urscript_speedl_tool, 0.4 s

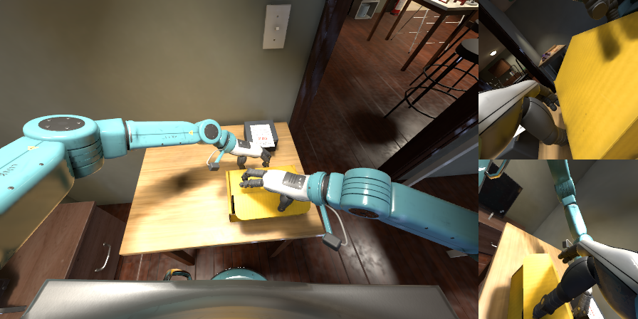R 60 431 196, -29 94 16, -83 -33 45, 96, tips 17 -11 123, 21 104 125, 4 105 125. L 55 532 343, 22 97 -6, -96 21 -18, 54, tips 15 -13 125, 21 -81 125, 4 -81 125. Base. Camera 1370, 0 81 58, 100 0 0

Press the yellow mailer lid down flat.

speedl(in_tool([-0.037, 0.006, 0.079, 0.20, 0.00, 0.01]), a=5) # right
rq_move(0) # right
set_thumb([0.000, 0.000, 0.000]) # right
set_index([0.000, 0.000, 0.000]) # right
set_middle([0.000, 0.000, 0.000]) # right
speedl(in_tool([0.000, 0.000, 0.000, 0.00, 0.00, 0.00]), a=5) # left
rq_move(112) # left
set_thumb([0.000, 0.000, 0.000]) # left
set_index([0.000, 0.000, 0.000]) # left
set_middle([0.000, 0.000, 0.000]) # left
set_base([0.000, 0.000, 0.000])
